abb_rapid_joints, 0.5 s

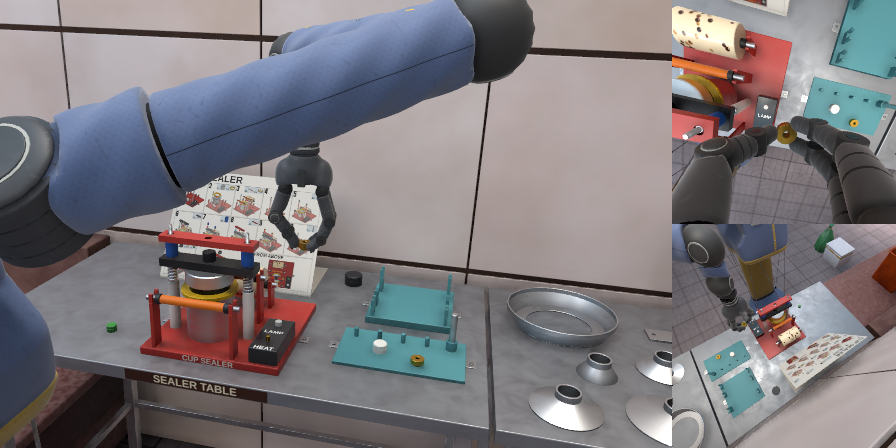R joints 131 59 -126 122 -81 16 -132, 620 -405 248, 1 -1 -100, 16 -99 1, 14, tips 0 -19 176, 15 17 178, -15 18 177. Torso joints 611. Base. Camera -452 -700 659, 93 20 -32, 22 -97 4
MoveAbsJ [131.1,59.5,-125.8,122.0,-80.9,16.0,-131.9], vmax, fine, tool0;
g_MoveTo 14.1;
Set_thumb [0.0,-19.1,175.6];
Set_index [15.2,17.5,177.5];
Set_middle [-15.2,17.7,177.4];
Set_torso [610.9];
Set_base [0.0,0.0,0.0];

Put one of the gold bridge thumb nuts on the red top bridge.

MoveAbsJ [136.9,50.5,-127.0,126.8,-74.9,22.9,-138.2], vmax, fine, tool0;
g_MoveTo 0.1;
Set_thumb [0.0,-6.2,170.2];
Set_index [15.2,6.6,173.5];
Set_middle [-15.2,7.6,173.5];
